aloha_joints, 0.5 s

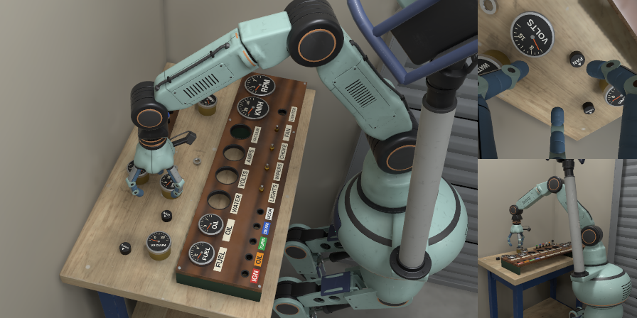R joints -19 23 90 -4 56 -81, 478 173 94, -1 1 -100, -22 98 1, 73, tips 0 -44 147, 39 23 147, -39 22 147. Torso joints 172. Camera 172 896 1084, 11 -65 -75, -97 -22 5
[-0.340, 0.408, 1.578, -0.066, 0.985, -1.420, 0.52, 0.000, -0.044, 0.147, 0.039, 0.023, 0.147, -0.039, 0.022, 0.147, 0.172]

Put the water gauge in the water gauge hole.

[-0.177, 0.562, 1.349, -0.034, 1.043, -1.999, 0.51, 0.000, -0.044, 0.147, 0.039, 0.023, 0.147, -0.038, 0.022, 0.147, 0.172]
